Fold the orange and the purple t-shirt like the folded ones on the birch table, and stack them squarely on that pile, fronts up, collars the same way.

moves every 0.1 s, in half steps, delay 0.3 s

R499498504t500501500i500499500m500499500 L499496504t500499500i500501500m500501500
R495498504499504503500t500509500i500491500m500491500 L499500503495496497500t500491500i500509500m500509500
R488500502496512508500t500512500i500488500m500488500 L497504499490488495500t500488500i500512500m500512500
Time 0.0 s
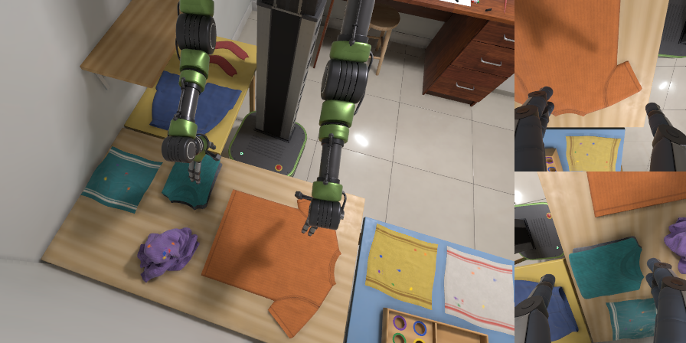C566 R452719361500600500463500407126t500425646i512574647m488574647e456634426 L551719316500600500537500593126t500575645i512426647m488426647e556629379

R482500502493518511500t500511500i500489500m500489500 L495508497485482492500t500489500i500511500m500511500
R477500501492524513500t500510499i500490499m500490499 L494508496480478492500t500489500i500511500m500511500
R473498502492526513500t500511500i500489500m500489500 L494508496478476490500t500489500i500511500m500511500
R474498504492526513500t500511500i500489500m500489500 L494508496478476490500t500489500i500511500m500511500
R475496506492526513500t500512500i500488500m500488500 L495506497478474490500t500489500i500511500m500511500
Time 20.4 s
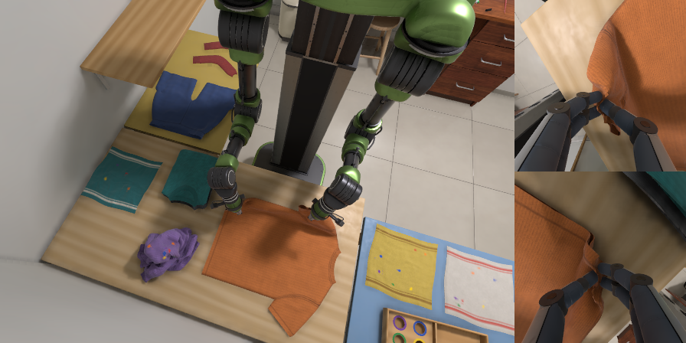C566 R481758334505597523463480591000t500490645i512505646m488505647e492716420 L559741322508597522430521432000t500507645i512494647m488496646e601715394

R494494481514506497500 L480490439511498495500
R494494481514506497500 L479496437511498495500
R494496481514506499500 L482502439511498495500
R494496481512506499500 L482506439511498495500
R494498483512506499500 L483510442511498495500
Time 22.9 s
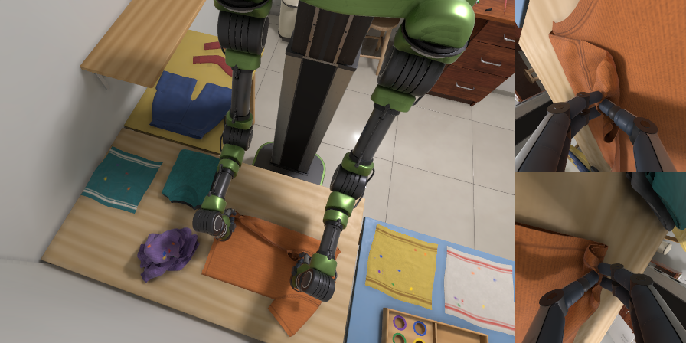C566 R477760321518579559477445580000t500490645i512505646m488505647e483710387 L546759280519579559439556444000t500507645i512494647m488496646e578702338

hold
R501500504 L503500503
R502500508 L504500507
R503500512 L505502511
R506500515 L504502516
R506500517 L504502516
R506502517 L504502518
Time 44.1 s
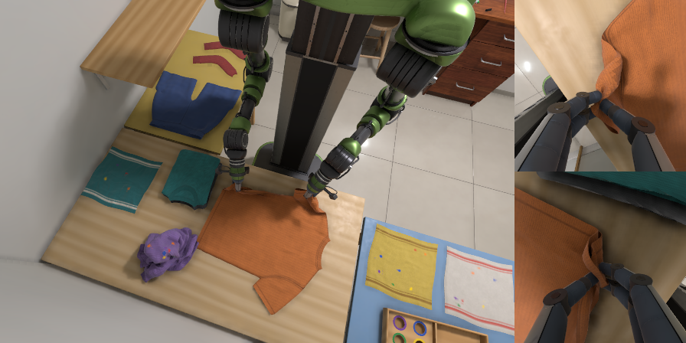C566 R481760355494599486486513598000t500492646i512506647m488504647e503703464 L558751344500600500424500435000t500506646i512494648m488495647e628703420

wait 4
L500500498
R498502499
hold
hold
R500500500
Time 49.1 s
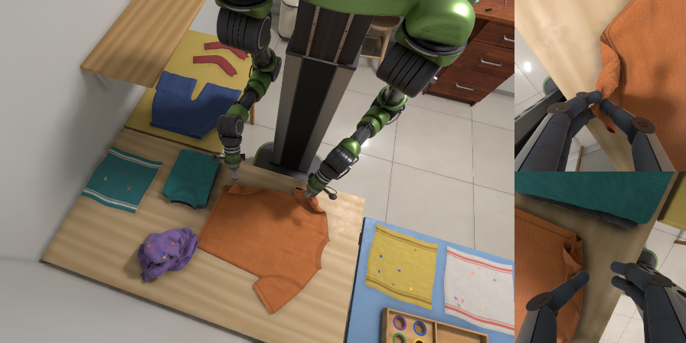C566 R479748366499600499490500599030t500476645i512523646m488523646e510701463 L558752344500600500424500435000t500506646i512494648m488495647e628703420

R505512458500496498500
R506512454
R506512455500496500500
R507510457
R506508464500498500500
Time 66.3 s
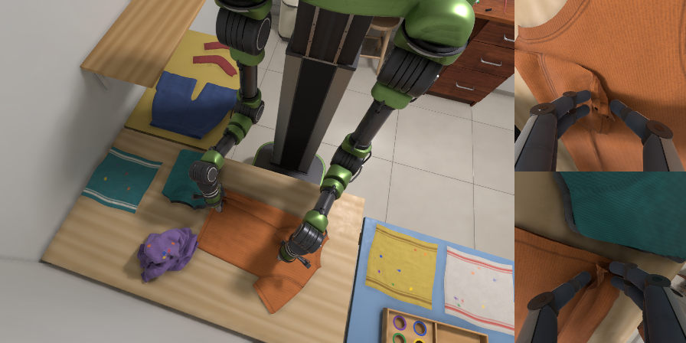C566 R464761340509597522485480597026t500478645i512521646m488522646e493716421 L534761292509597522430521432027t500522645i512478647m488478646e585713365

R492500481491502504500 L492500481489500505500
R491500478491502504500 L489500478491500504500
R490500476491502504500 L490500476491500504500
R490500476491502504500 L490500474491500504500
R490500476491504504500 L489500472491500504500
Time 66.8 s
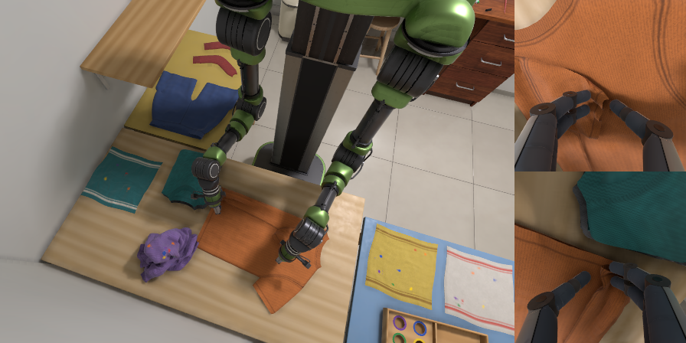C566 R462761336504599510487491599026t500478645i512521646m488522646e495715425 L532761288504599510429510430027t500522645i512478647m488478646e587714368

R490500476491504504500 L487498470491500504500
R490498474491504504500 L486498468491500504500
R490498474491502504500 L487498470492500502500
R489494472494504501500 L488496468494500501500
R491492471496504501500 L488490468
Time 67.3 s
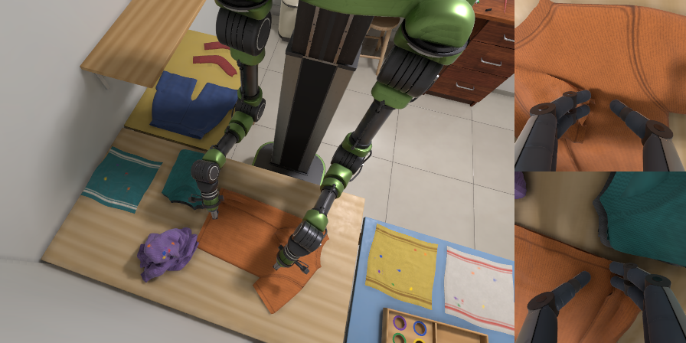C566 R460762330502600503489497599026t500478645i512521646m488522646e494715423 L529761281501600503429503429027t500522645i512478647m488478646e586713366

R495484468498506500500 L488484466
R497478468 L488478466
R499470467500506500500 L487472464
R501466469 L488466466
R502462467500506500500 L488462466
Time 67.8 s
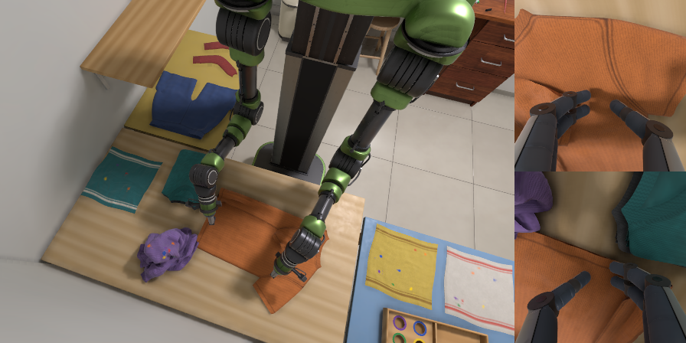C566 R458760324500600500492500600026t500478645i512521646m488522646e492716420 L527760274500600500429500429027t500522645i512478647m488478646e583712361

R504458466500506500500 L488458466
R506456466 L489456463
R507454468500504500500 L489454463
R507454468500504500500 L490456465
R507454468500504500500 L488456468
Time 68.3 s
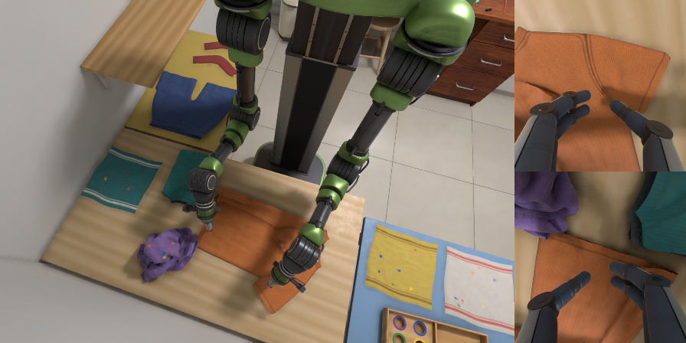C566 R458753316500600500496500600026t500478645i512521646m488522646e489716413 L524752266500600500429500429027t500522645i512478647m488478646e579709354

R507454470500504500500 L489456470
R508458472500504500500 L492458473
R504470483 L495470481
hold
hold
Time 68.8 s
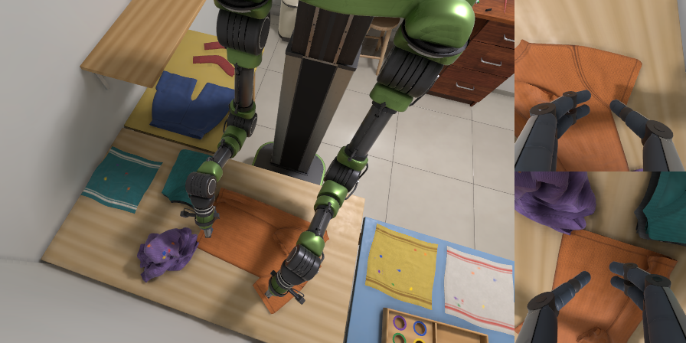C566 R459743309500600500499500600026t500478645i512521646m488522646e486715405 L521743259500600500429500429027t500522645i512478647m488478646e575705346

hold
R497502495498502500500 L499502494
R491506486 L498506482
R483512473500504500500 L495512470
R480514466500506500500 L493516463
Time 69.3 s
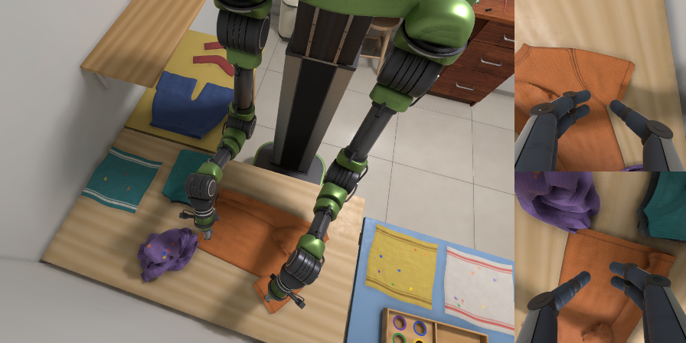C566 R460741307500600500500500600026t500478645i512521646m488522646e486714402 L521741257500600500429500429027t500522645i512478647m488478646e574703343

R477520462500508500500 L492522459
R477524462498508500500 L493524454
R477530464498508500500 L494530458
R478534468498508500500 L493532463
R484538475498508500500 L496536472
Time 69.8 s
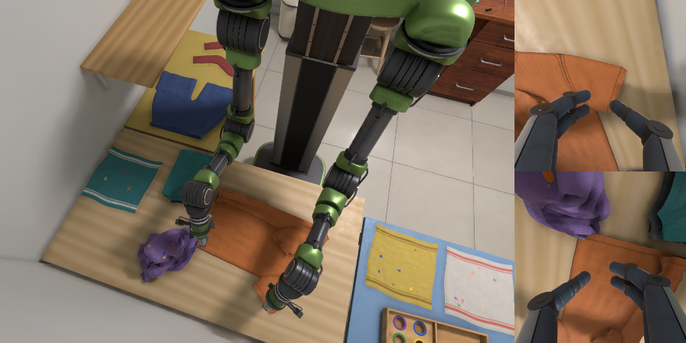C566 R456744301501600500504500600026t500478645i512521646m488522646e484713397 L519744249500600500429500429027t500522645i512478647m488478646e572700338

R488540482499508502500 L497538480
R494540491 L499540488
R497540497500504500500 L501542496
R500540500500502500500 L500542500
R500540502 L500540502
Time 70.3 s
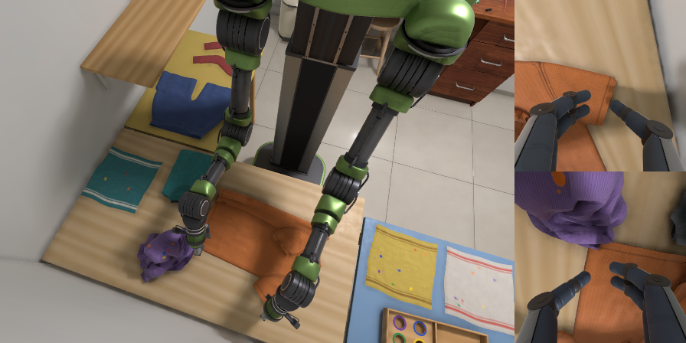C566 R452752295500600500509500600026t500478645i512521646m488522646e482712393 L518752242500600500429500429027t500522645i512478647m488478646e570695332

R502536501 L500534502
R502528501 L500526502
R502516501 L500516502
hold
hold
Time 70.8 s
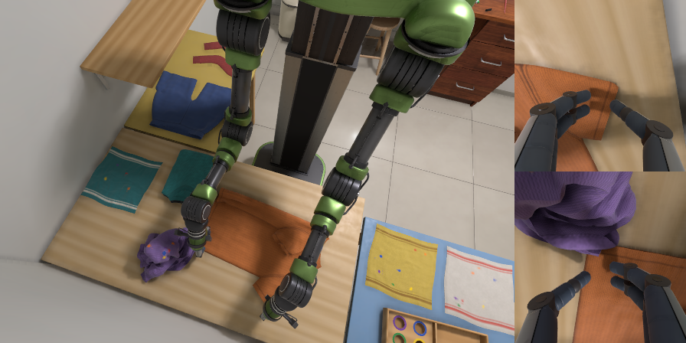C566 R451761294500600500511500599026t500478645i512521646m488522646e482712393 L518761242500600500429500429027t500522645i512478647m488478646e569694331

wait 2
R500502502 L502500501
R500504502 L502502501
R500506502 L502506501
R500506500 L500506502
R500508502 L500506502
